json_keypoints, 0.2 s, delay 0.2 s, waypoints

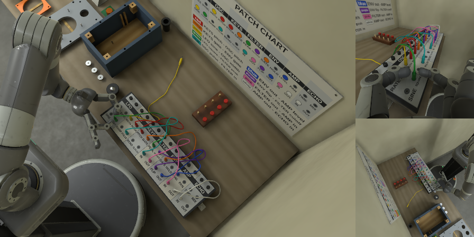R 415 16 83, 27 -90 -33, -96 -29 -1, 17, tips 0 -21 158, 30 124 157, 0 19 160, -30 124 158. Base. Camera 311 -425 1184, 23 22 -95, 66 -75 -2
{"arm": {"points": [382.3, 124.5, 122.3, 433.0, 21.5, 82.7, 397.4, 10.8, 82.5], "thumb": [0.0, -21.4, 158.0], "index": [30.3, 124.2, 157.5], "middle": [0.0, 19.0, 160.3], "ring": [-30.3, 123.9, 157.8]}, "base": [0.0, 0.0, 0.000]}

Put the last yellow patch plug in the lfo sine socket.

{"arm": {"points": [383.9, 153.0, 171.6, 434.1, 49.5, 132.8, 399.7, 39.2, 132.5], "thumb": [0.0, -20.9, 158.1], "index": [30.3, 125.8, 155.9], "middle": [0.0, 18.8, 160.4], "ring": [-30.3, 125.0, 157.0]}}
